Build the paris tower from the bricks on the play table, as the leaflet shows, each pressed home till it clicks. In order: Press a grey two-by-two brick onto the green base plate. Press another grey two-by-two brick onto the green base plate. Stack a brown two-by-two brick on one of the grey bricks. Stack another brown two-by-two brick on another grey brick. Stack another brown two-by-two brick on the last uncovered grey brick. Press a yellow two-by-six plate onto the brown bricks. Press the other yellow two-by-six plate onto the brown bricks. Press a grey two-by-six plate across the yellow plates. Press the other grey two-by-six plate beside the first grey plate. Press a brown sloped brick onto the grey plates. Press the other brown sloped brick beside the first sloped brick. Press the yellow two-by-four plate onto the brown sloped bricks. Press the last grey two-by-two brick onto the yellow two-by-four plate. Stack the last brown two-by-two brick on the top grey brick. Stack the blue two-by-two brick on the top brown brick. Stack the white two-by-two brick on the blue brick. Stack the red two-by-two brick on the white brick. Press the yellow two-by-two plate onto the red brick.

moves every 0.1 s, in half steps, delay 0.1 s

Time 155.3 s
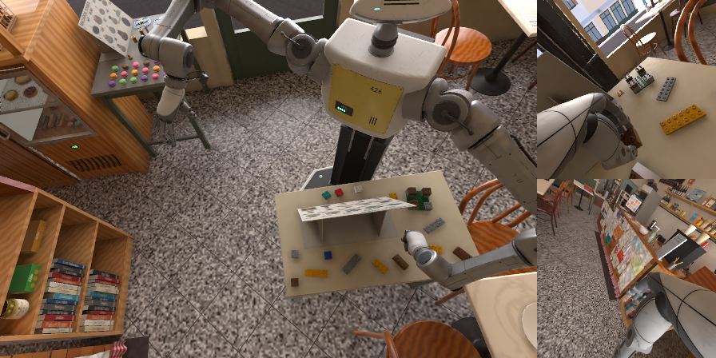C562 R409677392500600500443500418104t509490633i525612635m506613635r489613631e435626499 L616795319499600500495499400026t515470634i526428635m506428635r489454560e665680307

L606496511502500499500t501469488
L601496524t501469488
L593494540t501468488
L575490566499502498500t501468488
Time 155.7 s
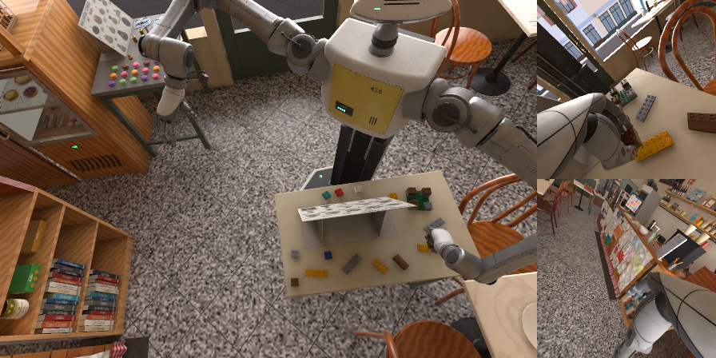C562 R409677392500600500443500418104t509490633i525612635m506613635r489613631e435626499 L638794323500600500496500400026t515470634i526428635m506428635r489454560e675672314

L551488587t501468488
L525488599t501469488
L505490604t501469488e510490510
L495490606t501469488e506496505
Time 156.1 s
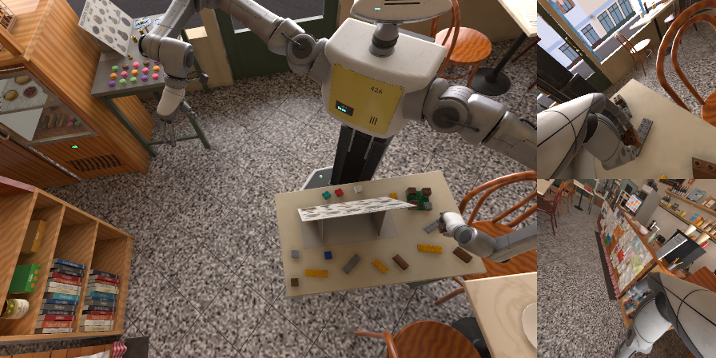C562 R409677392500600500443500418104t509490633i525612635m506613635r489613631e435626499 L648792341500600499495499400026t515470634i526428635m506428635r489454560e680667318

L494492605t501469488
L495500594503502500500t501469488
L496510578t501469488
L497522552t501469488
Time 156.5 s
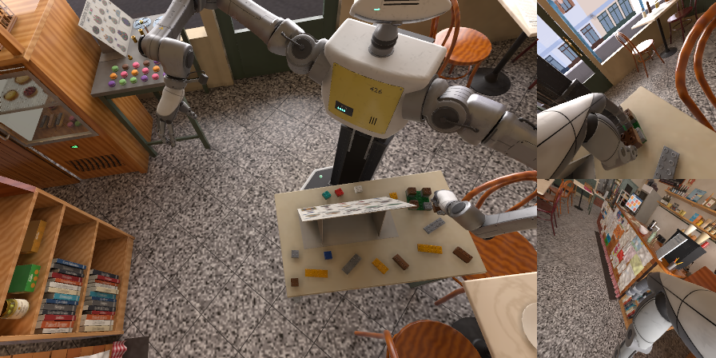C562 R409677392500600500443500418104t509490633i525612635m506613635r489613631e435626499 L646792362500600500494500400026t515470634i526428635m506428635r489454560e681671319

L499530528t500469488
L501526512t500469488
L501516504t500469488
L501506502t500469488
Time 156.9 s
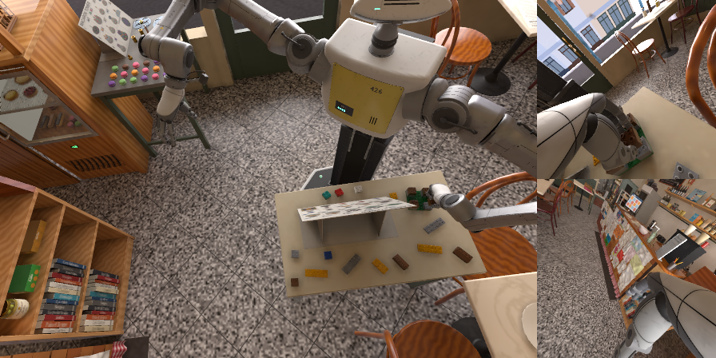C562 R409677392500600500443500418104t509490633i525612635m506613635r489613631e435626499 L646797368500600500494500400026t515470634i526428635m506428635r489454560e680677320

Lt500469488
Lt500469488
Lt500469488
Lt500469488
Lt500469488
L500500500498500501500t500469488
L498502501t500469488
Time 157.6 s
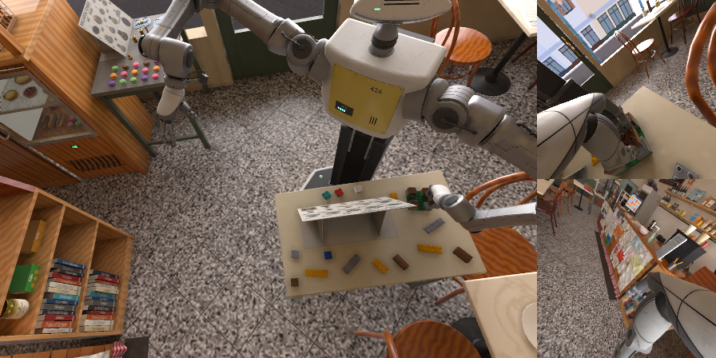C562 R409677392500600500443500418104t509490633i525612635m506613635r489613631e435626499 L646798368500600500494500400026t515470634i526428635m506428635r489454560e680677320

Lt500469488
Lt500469488
Lt499469488
Lt499469488
L501504502t499469488
L501514502t499469488
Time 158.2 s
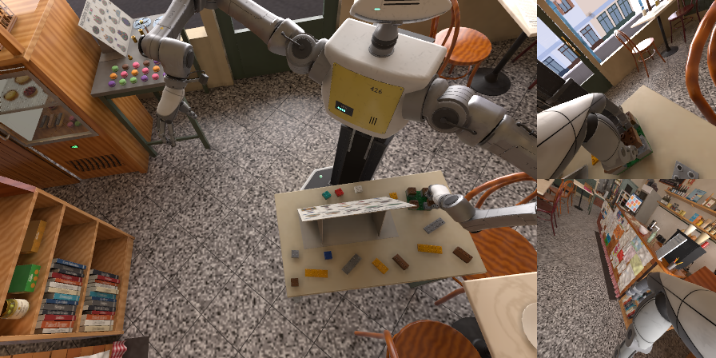C562 R409677392500600500443500418104t509490633i525612635m506613635r489613631e435626499 L646798368500600500494500400026t515470634i526428635m506428635r489454560e680678320

L501520502t499469488
L501520502t499469488
L501516502t499469488
L500512500t499469488
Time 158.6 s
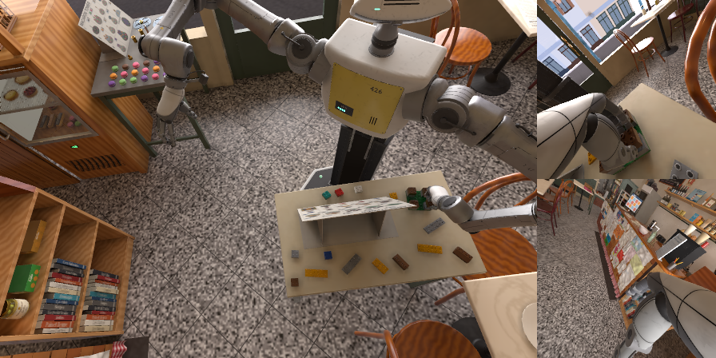C562 R409677392500600500443500418104t509490633i525612635m506613635r489613631e435626499 L646803368500600500494500400026t515470634i526428635m506428635r489454560e679681320

L500508500t499469488
L501504502t499469488
Lt499469488
L501502504t499469488
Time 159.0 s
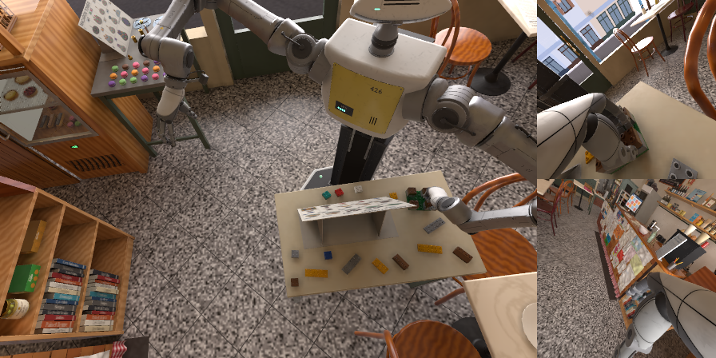C562 R409677392500600500443500418104t509490633i525612635m506613635r489613631e435626499 L646804368500600500494500400026t515470634i526428635m506428635r489454560e679682320

Lt499469488
L498500501t498469488
L498500497t498469488
L501500494t498469488
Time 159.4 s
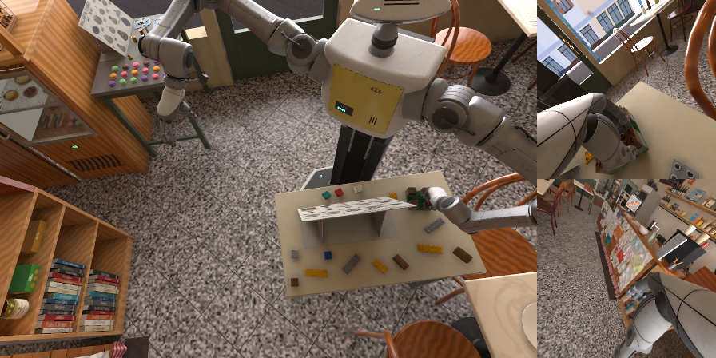C562 R409677392500600500443500418104t509490633i525612635m506613635r489613631e435626499 L646804368500600500494500400026t515470634i526428635m506428635r489454560e679683320

L505500496t498469488
L507500502t498469488
Lt498469488
L501500504t498469488
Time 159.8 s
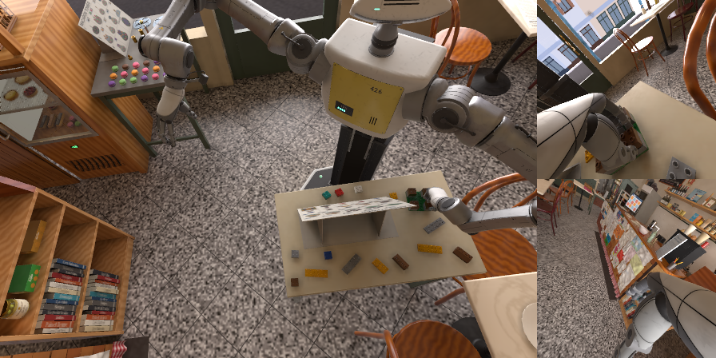C562 R409677392500600500443500418104t509490633i525612635m506613635r489613631e435626499 L646804367500600500494500400026t515470634i526428635m506428635r489454560e679682320

L498504504t498469488
L498508501t498469488
L500512500t498469488
L500516500t498469488
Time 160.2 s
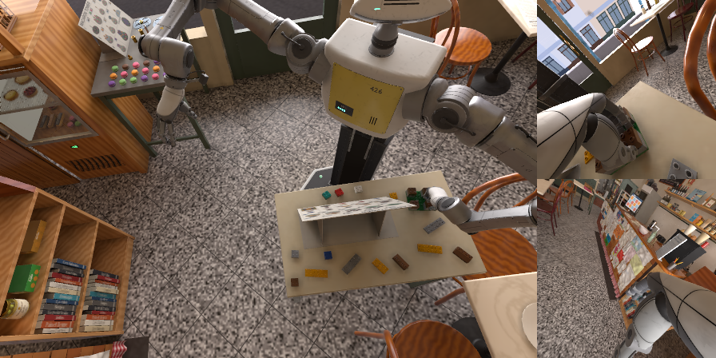C562 R409677392500600500443500418104t509490633i525612635m506613635r489613631e435626499 L646805368500600500494500400026t515470634i526428635m506428635r489454560e679683320

L500514500t498469488
Lt498469488
Lt498469488
Lt498469488
Lt497469488
L500508500t498484495i499508498m500508497
L500502500t500500501i500501500m500501500
L500498500t500501500i500499500m500499500
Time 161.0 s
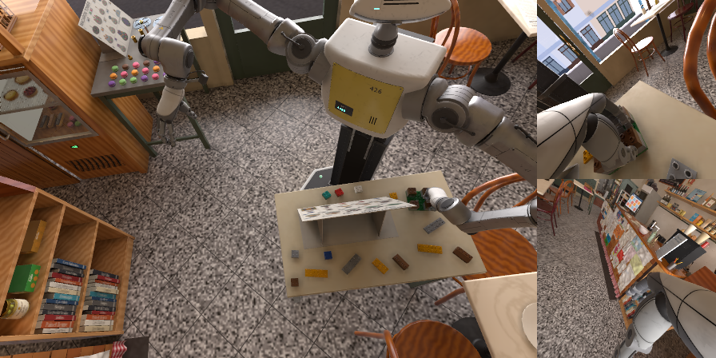C562 R408678392500600500443500418104t509490633i525612635m506613635r489613631e435626499 L646805368500600500494500400026t515471634i526428635m506428634r489454560e679683320

Li500499500
Lt500499499i500499500m500499500
Lt500500499i500499500m500499500
Lt500503500i500496500m500496500
hold
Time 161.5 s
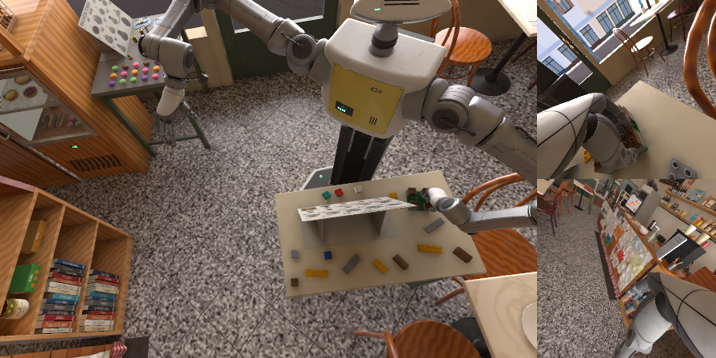C562 R409677392500600500443500418104t509490633i525612635m506613635r489613631e435626499 L646805368500600500494500400031t515473633i526426635m506426635r489454560e679683320

L500490503i500498500m500498500
L500474503r500502504
L501462502r500501506
L501458502r500501506
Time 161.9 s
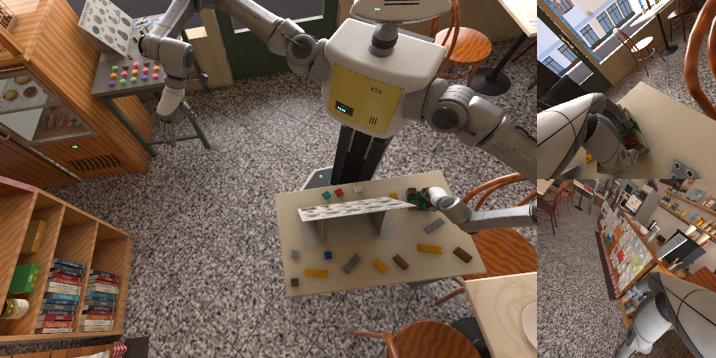C562 R409677392500600500443500418104t509490633i525612635m506613635r489613631e435626499 L646801368500600500494500400036t514475634i526423635m506423635r489455562e680679320

L501468502r500501506
L501484502r500501505
Lr500501504
hold
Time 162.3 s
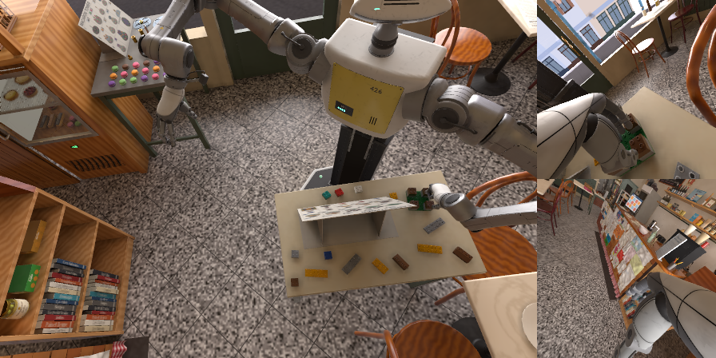C562 R409677392500600500443500418104t509490633i525612635m506613635r489613631e435626499 L646796368500600500494500400036t514475634i526423635m506423635r489456570e680675320

hold
Lt500501501i500498501
L501500502t498508502i498489503m500509496
Lt497520502i496478502m499526475
Lt496528500i493472499m500527459
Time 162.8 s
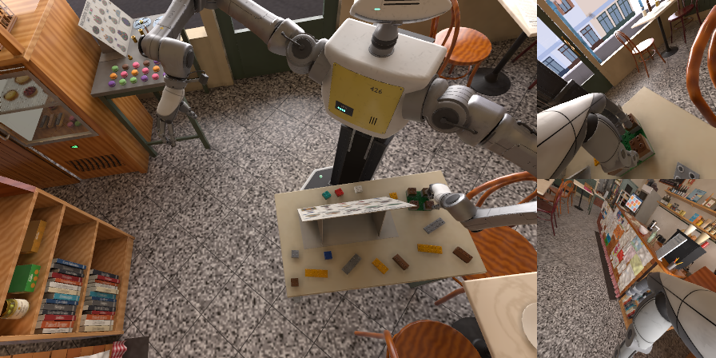C562 R409677392500600500443500418104t509490633i525612635m506613635r489613631e435626499 L646796368500600500494500400044t513484636i524412638m506435628r489456571e680675320

Lt496527497i493476496m500517458
Lm501506474
Lt499507498i497494498m501502489
Li499498500m500501493
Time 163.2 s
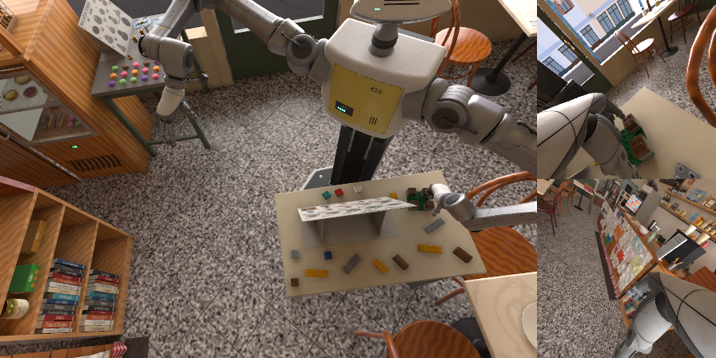C562 R409677392500600500443500418104t509490633i525612635m506613635r489613631e435626499 L646796368500600500494500400073t509510633i517388634m506453586r489456571e680675320

Lm500500495
hold
hold
L498500491
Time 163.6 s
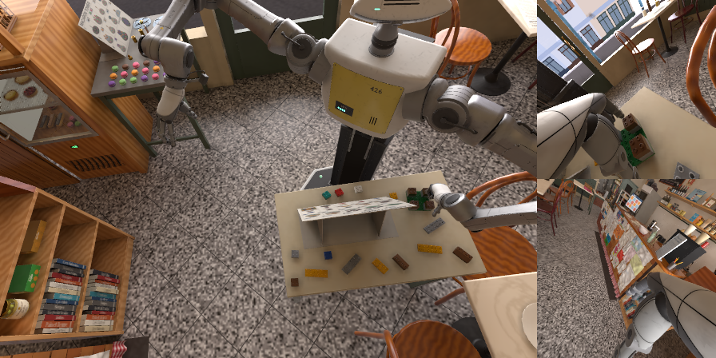C562 R409677392500600500443500418104t509490633i525612635m506613635r489613631e435626499 L646796368500600500494500400074t509510633i516388634m506453581r489456571e680675320

L496500478502500499500
L496500471
L496500471t501496501i500502501
L495500464500502500500t501493501i500505501
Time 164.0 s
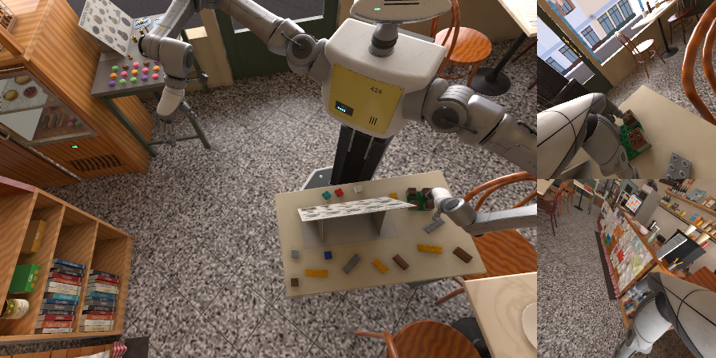C562 R409677392500600500443500418104t509490633i525612635m506613635r489613631e435626499 L645796362501600501494501400073t509509633i517388634m506453581r489456571e680675319

L492500456t502490501i500508501e489492486
L491500452t502489500i500509500
L490500447t502490500i500510500
L491500442498502501500t502491497i500510499
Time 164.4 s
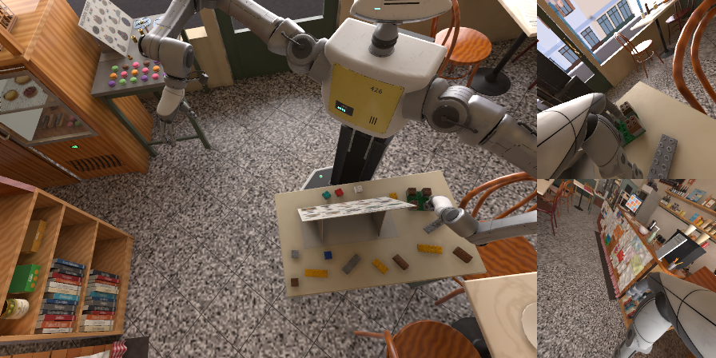C562 R409677392500600500443500418104t509490633i525612635m506613635r489613631e435626499 L643796352500600501493501400054t511496634i517400635m506453581r489456571e678674317

L492500439t502491494i500511495
L490500440500502500500t503490491i500511492
L489500438t503490491i500510490
L489502438499502498500t502490494i500509493
